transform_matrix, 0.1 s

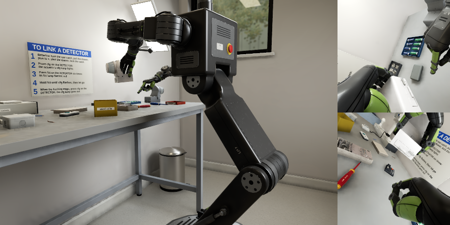R 608 -222 925, 13 26 -96, 41 86 29, 0, tips 33 78 95, 28 106 124, 6 40 64, -10 37 59, -22 38 55. L 616 -71 1048, 10 20 -97, -91 42 -1, 75, tips 16 -3 125, 22 -92 125, 5 -93 126, -12 -93 122, -29 -93 108. Base. Camera -522 903 988, 64 -76 -12, -77 -64 -1
right matrix: -0.903 0.411 0.126 0.608 0.430 0.864 0.263 -0.222 -0.001 0.292 -0.956 0.925; gripper: 0.000; thumb: 0.033 0.078 0.095; index: 0.028 0.106 0.124; middle: 0.006 0.040 0.064; ring: -0.010 0.037 0.059; little: -0.022 0.038 0.055
left matrix: -0.405 -0.909 0.103 0.616 -0.886 0.418 0.203 -0.071 -0.228 -0.009 -0.974 1.048; gripper: 0.075; thumb: 0.016 -0.003 0.125; index: 0.022 -0.092 0.125; middle: 0.005 -0.093 0.126; ring: -0.012 -0.093 0.122; little: -0.029 -0.093 0.108
base: 0.000 0.000 0.000

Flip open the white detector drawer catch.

right matrix: -0.903 0.411 0.125 0.608 0.430 0.863 0.264 -0.223 0.001 0.292 -0.956 0.900; thumb: 0.033 0.078 0.094; index: 0.029 0.111 0.121; ring: -0.010 0.037 0.058
left matrix: -0.409 -0.907 0.103 0.617 -0.883 0.422 0.206 -0.072 -0.230 -0.007 -0.973 1.012; gripper: 0.060; thumb: 0.016 -0.049 0.116; index: 0.021 -0.065 0.124; middle: 0.005 -0.078 0.124; ring: -0.011 -0.086 0.122; little: -0.031 -0.093 0.108
